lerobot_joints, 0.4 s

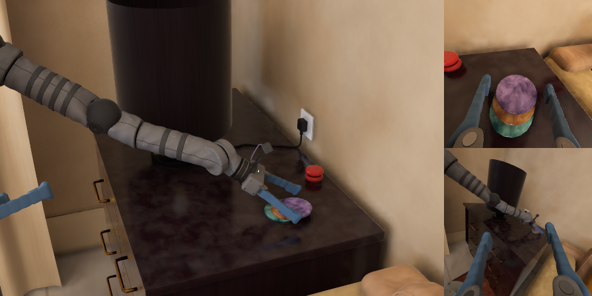R joints -16 23 39 138 -96 96 -101, 340 -237 299, 44 89 -9, 83 -36 43, 124. L joints 56 0 -24 26 9 -27 -152, 888 180 36, 85 -2 -53, -3 -100 0, 124. Camera 804 -1089 866, -8 88 -46, 100 9 -1
{"right_j1.pos": -16.1, "right_j2.pos": 23.1, "right_j3.pos": 39.2, "right_j4.pos": 137.5, "right_j5.pos": -96.4, "right_j6.pos": 96.1, "right_j7.pos": -100.8, "right_grip.pos": 100, "left_j1.pos": 55.8, "left_j2.pos": 0.3, "left_j3.pos": -24.2, "left_j4.pos": 25.5, "left_j5.pos": 8.6, "left_j6.pos": -26.8, "left_j7.pos": -151.6, "left_grip.pos": 100}

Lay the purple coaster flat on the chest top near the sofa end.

{"right_j1.pos": -16.1, "right_j2.pos": 23.1, "right_j3.pos": 39.2, "right_j4.pos": 137.5, "right_j5.pos": -96.4, "right_j6.pos": 96.1, "right_j7.pos": -100.8, "right_grip.pos": 100, "left_j1.pos": 55.8, "left_j2.pos": 0.3, "left_j3.pos": -24.2, "left_j4.pos": 25.5, "left_j5.pos": 8.6, "left_j6.pos": -26.8, "left_j7.pos": -151.6, "left_grip.pos": 57}
